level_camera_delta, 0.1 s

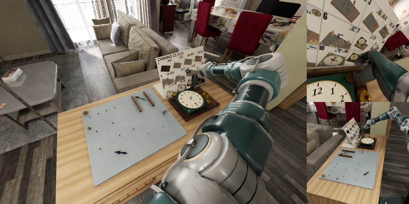R 299 556 693, 1 100 4, 11 -4 99, 23, tips 15 31 123, 24 69 126, 6 69 125, -10 40 66, -22 39 59. Base. Head -49 47. Camera 646, 0 74 68, 100 0 0

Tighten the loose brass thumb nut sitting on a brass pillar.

R497501485500500500508t498492501i500500499m500500500r500500500l500500500 B500500500 E501500
